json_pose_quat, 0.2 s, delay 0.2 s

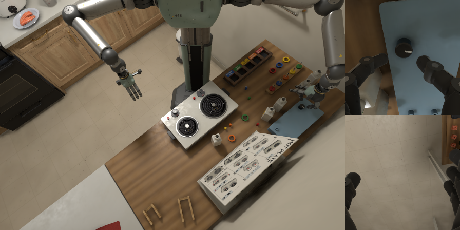R 388 -341 183, 0 0 -100, 78 62 0, 115, tips 0 -67 145, 23 66 147, 0 66 147, -23 66 147. L 375 662 100, -2 -1 -100, 81 58 -2, 37, tips 0 28 145, 23 -103 129, 0 -27 147, -23 -103 129. Base. Camera 963 121 1204, -38 -17 -91, -13 98 -13
{"right": {"position": [0.388, -0.341, 0.183], "rotation": [0.000, 0.434, 0.901, 0.000], "gripper": 0.115, "thumb": [0.000, -0.067, 0.145], "index": [0.023, 0.066, 0.147], "middle": [0.000, 0.066, 0.147], "ring": [-0.023, 0.066, 0.147]}, "left": {"position": [0.375, 0.662, 0.100], "rotation": [0.006, -0.458, -0.889, 0.006], "gripper": 0.037, "thumb": [0.000, 0.028, 0.145], "index": [0.023, -0.103, 0.129], "middle": [0.000, -0.027, 0.147], "ring": [-0.023, -0.103, 0.129]}, "base": [0.000, 0.000, 0.000]}

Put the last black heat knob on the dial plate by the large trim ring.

{"right": {"index": [0.023, 0.065, 0.147], "ring": [-0.023, 0.065, 0.147]}, "left": {"position": [0.376, 0.661, 0.082], "rotation": [0.002, -0.466, -0.885, 0.008], "ring": [-0.023, -0.102, 0.129]}}
